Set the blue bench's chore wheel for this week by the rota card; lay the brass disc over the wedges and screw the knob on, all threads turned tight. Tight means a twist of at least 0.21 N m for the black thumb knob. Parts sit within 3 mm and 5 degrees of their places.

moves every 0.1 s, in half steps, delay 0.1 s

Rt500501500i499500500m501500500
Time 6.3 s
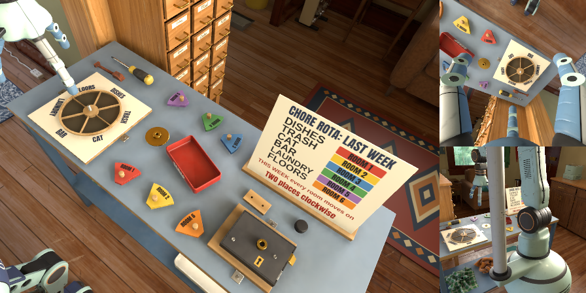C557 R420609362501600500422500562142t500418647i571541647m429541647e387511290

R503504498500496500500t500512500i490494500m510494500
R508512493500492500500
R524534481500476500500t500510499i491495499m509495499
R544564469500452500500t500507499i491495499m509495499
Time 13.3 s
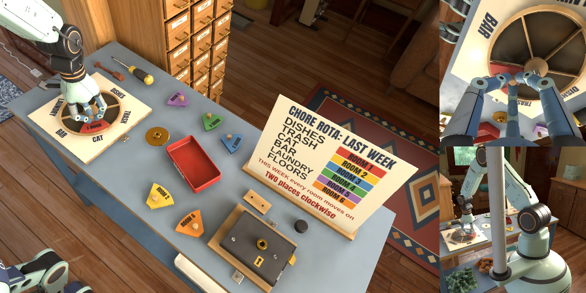C557 R418675386501600496546503589008t500488646i511506646m489506646e402545339

hold
hold
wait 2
Rt500505497i493496496m506496496
R498498501502500499500t500502499i498499499m502499499
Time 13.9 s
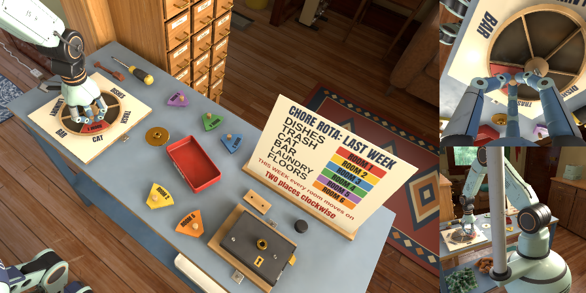C557 R418676386500600499546501589008t500488646i511506646m489506646e403544338

Rt500499500i501501500m499501500
R499496498t500497500i503502500m498502500
R501486497t500495500i504502500m496502500
R504472495500504500500t500489500i510505500m490506500
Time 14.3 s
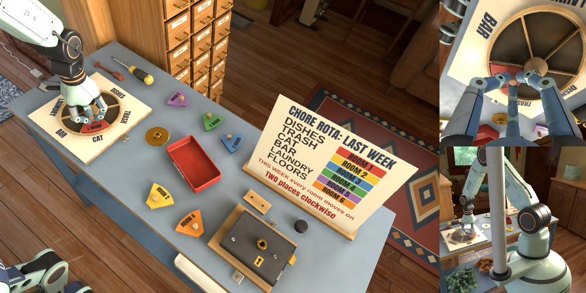C557 R418675386501600500546500589012t500486647i513507646m488507646e402543337

R516450483500518500500i508504500m492505500
R531432467500536500500i505503500
R552444443500560500500
R569472421500578500500
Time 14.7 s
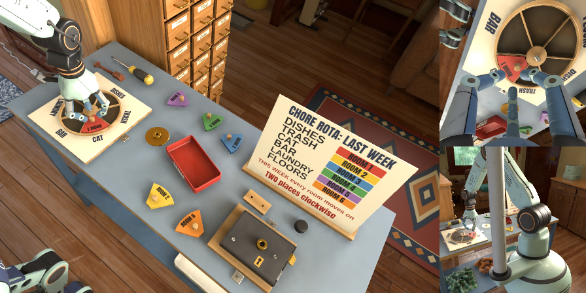C557 R422665382501600500558500582031t500476647i521512646m480512646e402536330

R577490411498588501500
R581496406497596499500
R581500406497596499500
R585500404499596498500
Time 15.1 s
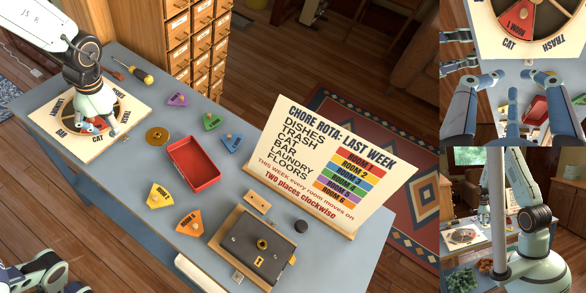C557 R438661364500600500596500529032t500475647i521512646m479512646e409530319

R585500404499596498500
R583504405497596499500
R581512409497594499500
R575520415499588498500
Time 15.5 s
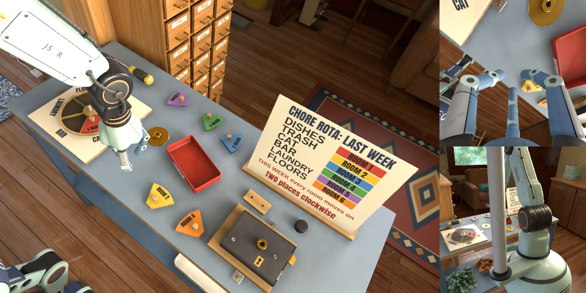C557 R457661342499600500590501457032t500475647i521512646m479512646e418529310

R559528431499568498500
R543532451499548498500
R522524475499526498500
R506514491499510498500
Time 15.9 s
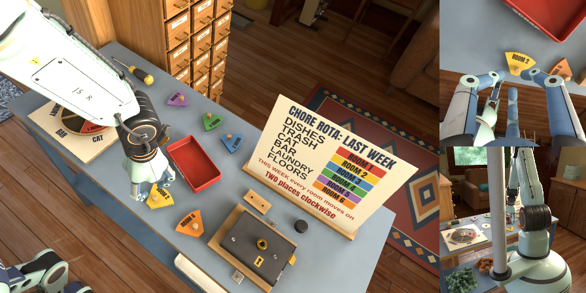C557 R470667327499600500555501417032t500475647i521512646m479512646e427533305

R502508499
R500504500500500500500
R500502500
hold
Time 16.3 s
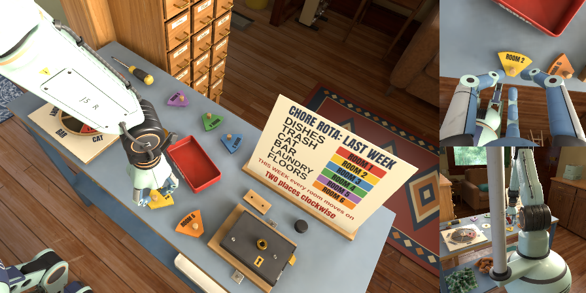C557 R471669326499600500551500414032t500475647i521512646m479512646e429534305

hold
hold
hold
R498512501t500505500i496498500m504498500
R497526499
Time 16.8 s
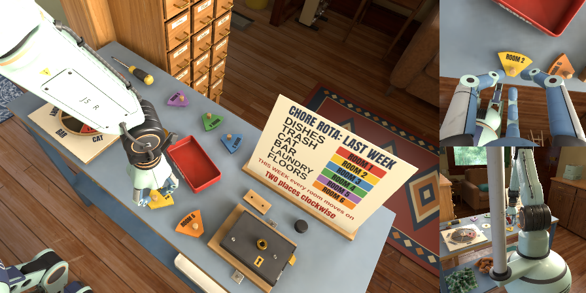C557 R471669326499600500551500414032t500475647i521512646m479512646e429534305

R499534498t500505500m504498500
R500536500t500505500i496498500m504497500
R500530500t500505500i496498500
R500520500t500505500i496498500m504497500
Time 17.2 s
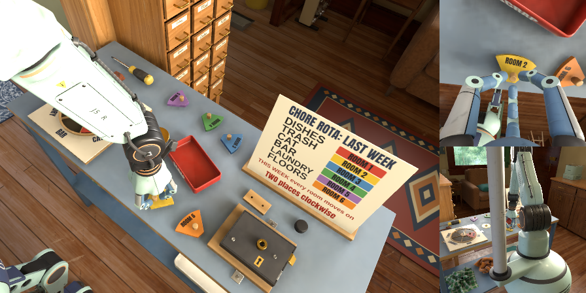C557 R471677326499600500551501414021t500482647i516510646m484510646e433539307

Rt500505500i496498500m504498500
R500502500t500505500i496498500m504498500
Rt500505500i496497500m504498500
Rt500501500i500499500m504497500
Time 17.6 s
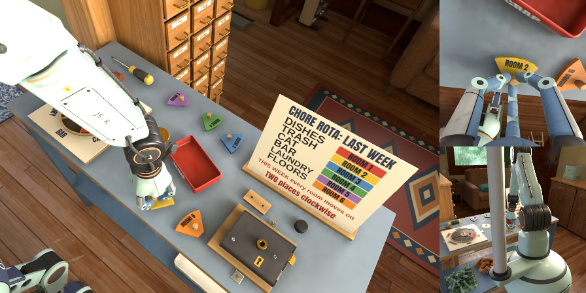C557 R471679326499600500551501414011t500488647i512508647m488507647e434540308

R500498500t500503498i496497498m504498498
R497486502500494500500t500507496i491494495m509495495
R492470510500486500500t500508496i489494494m509495494
R479446522500468500500
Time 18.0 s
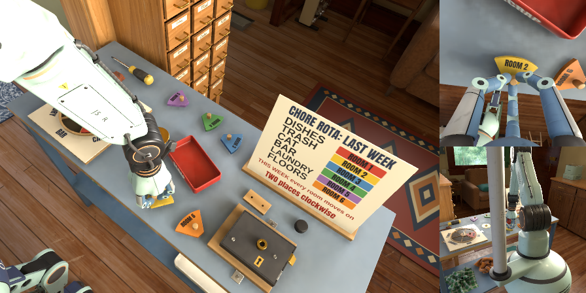C557 R470676326499600500554500416009t500489646i512507647m489506647e433539308

R463428536500446500500
R448430550500426500500
R440448560500414500500t500508496i489494494m509495495
R436470564498404501500t500509495i488493493m511494494
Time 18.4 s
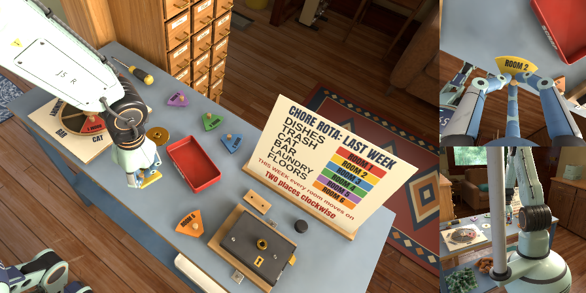C557 R461663335500600500585500448008t500489646i511507647m489506646e422530307

R434490565499402503500t500510495i487492492m512493493
R435500563501406502500
R437500562501406502500t500510495
R435500563501404502500
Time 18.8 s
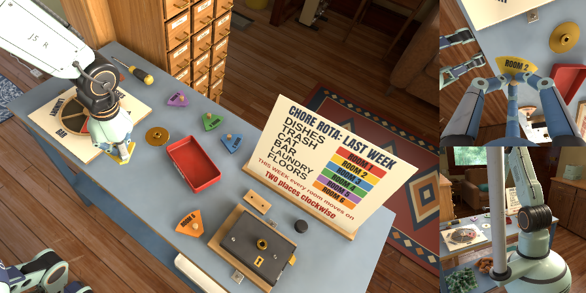C557 R447660349501600499598500519008t500489646i511507646m489506646e413527312

R436502564501404502500
R436500564501404502500
R435500563501404502500
R435500563499404503500
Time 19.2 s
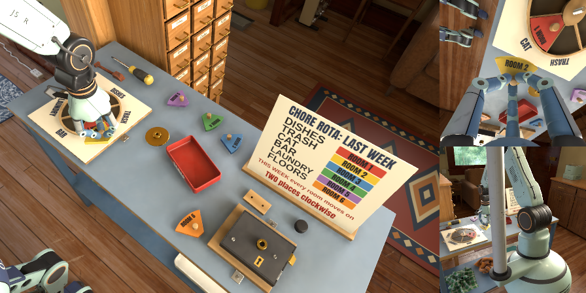C557 R432660363501600499559500580008t500489646i511507646m489506646e407528318

R436500564499406503500
R435502563499406505500
R435504563499404505500
R444516558499412505500
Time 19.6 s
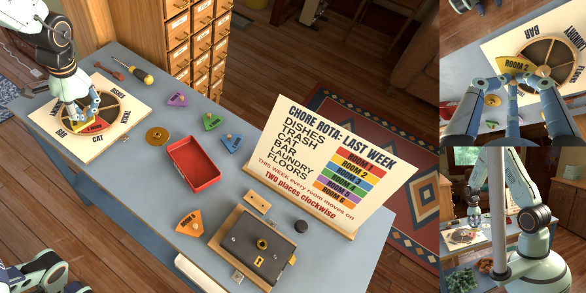C557 R418660377500600498490502599008t500489646i511507646m489506646e401531325

R451530551500424504500
R462542537500444504500
R476546522499466505500
R490534511498484504500
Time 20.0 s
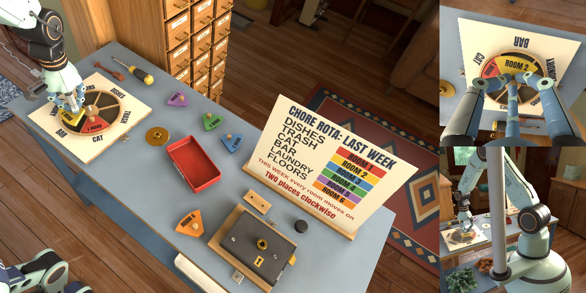C557 R408667387498600496443502582008t500489646i511507646m489506646e397538334

R499520503499494503500
R500510500
R499506498
hold
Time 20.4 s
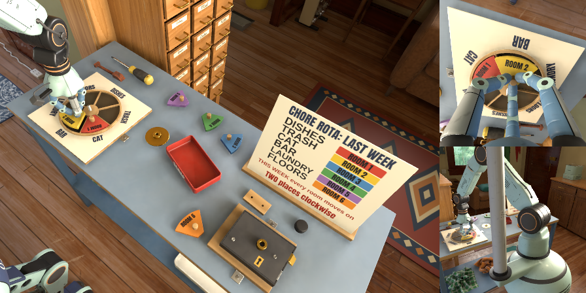C557 R407672388497600495439502579008t500489646i511507646m489506646e398542338

hold
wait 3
R502504499498502501500
R503508501497502502500
R503512501
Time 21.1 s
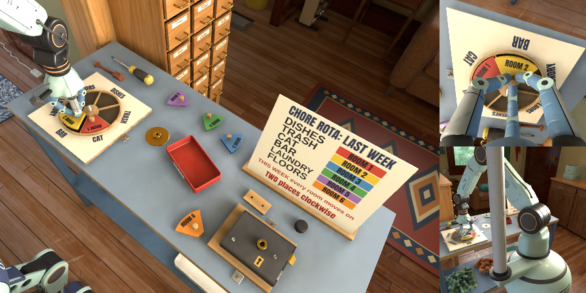C557 R407672388496600495440502580008t500489646i511507646m489506646e398542338

R500514500
R498514497507500496500
R498512497512500493500
R496506498509500495500
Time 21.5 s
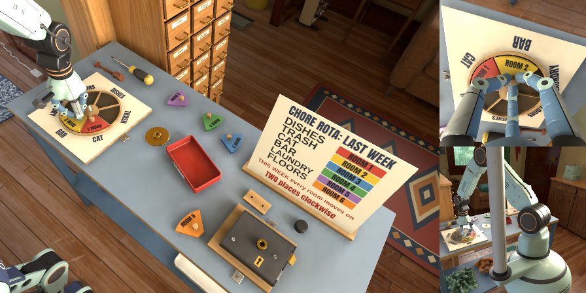C557 R407675388497600495440502580008t500489646i511507646m489506646e398544339

hold
R500500500
hold
Rt500507496i490494494m509495495
R500500500501500497500t500502499i496498498m503498498
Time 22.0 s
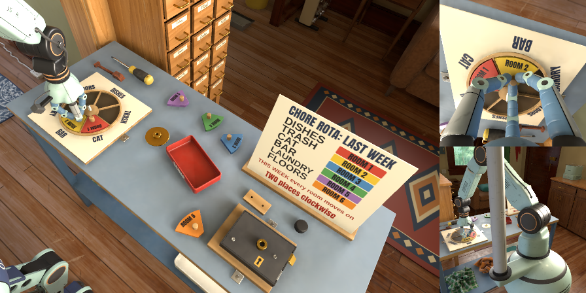C557 R407676387499600499440500580008t500489646i511507646m489506646e397543339

R500498500502500496500t500499500i501501500m499501500
Rt500497500i503502500m497502500
R500496500t500495500i504502500m496502500
R502488499t500487500i510506500m490506500
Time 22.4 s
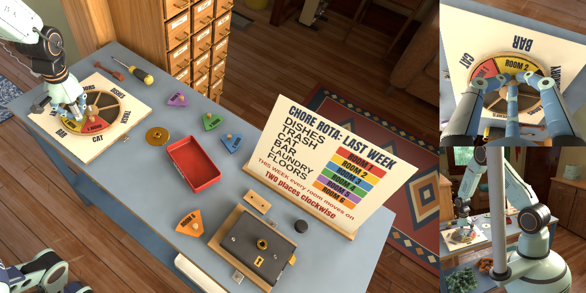C557 R407676388501600500440500580012t500487646i513508647m487507646e397542339

R502476496t500490500i508504500m492505500
R515454486500502500500i505503500
R531436474500504500500
R554444453500508500500
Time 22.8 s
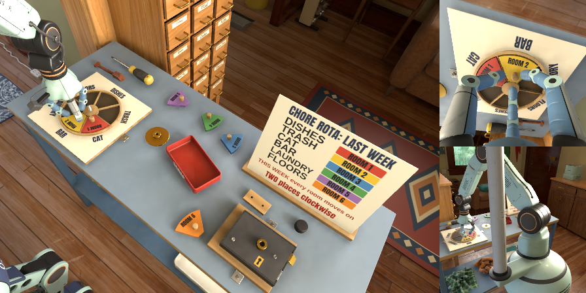C557 R409670386501600500440500580032t500476646i521512646m479512646e397538335

R573466435500512500500
R589484423498514501500
R594496420498514501500
R596500416499514498500
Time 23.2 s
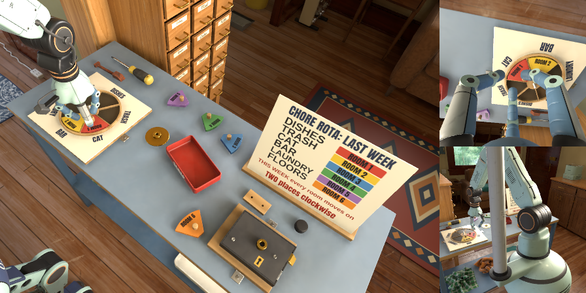C557 R424661373500600501447500585033t500476646i521512646m479513646e403530324

R597500413499514498500
R594500415499516498500
R595500417499516498500
R595500417499514498500
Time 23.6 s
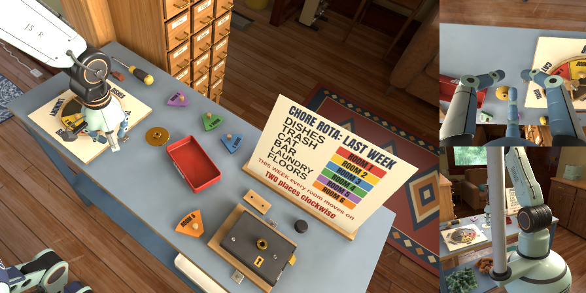C557 R445661354500600501457499590033t500476646i521512646m479513646e412529315

R596500416499514498500
R596502416497514499500
R596502416498514501500
R595502417499514498500
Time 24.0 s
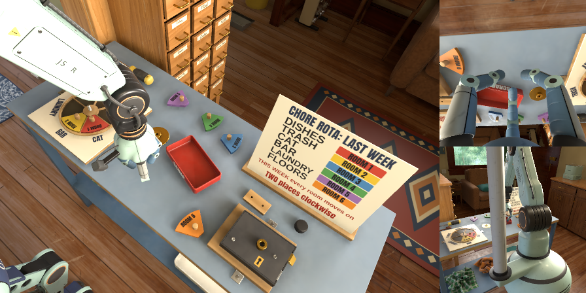C557 R466661335500600500467500595033t500476646i521512646m479513646e422530307

R595504417499516498500
R591514422499514498500
R581524430499512498500
R565530444499510498500
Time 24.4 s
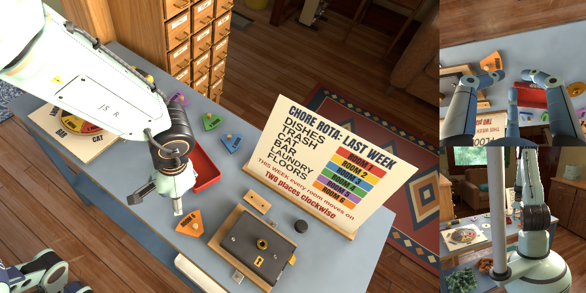C557 R487662317500600500478500598033t500476646i521512646m479513646e433535299

R543530462499506498500
R521522480
R508512493499502498500
R500506500
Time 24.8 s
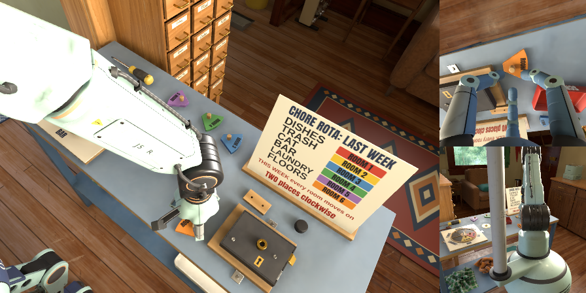C557 R498668308500600500483500599033t500476646i521512646m479513646e441541295

R500504500
R500502500
hold
hold
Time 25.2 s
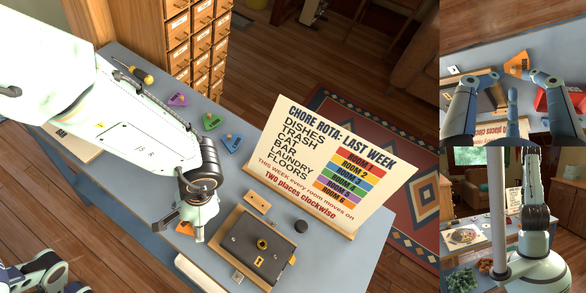C557 R498669308501600500484500599033t500476646i521512646m479513646e442542295

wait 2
R498512501t500504500i496497500m503498500
R497524499
R497534499t500504500m503498500
R500536500t500504500i496498500m504498500
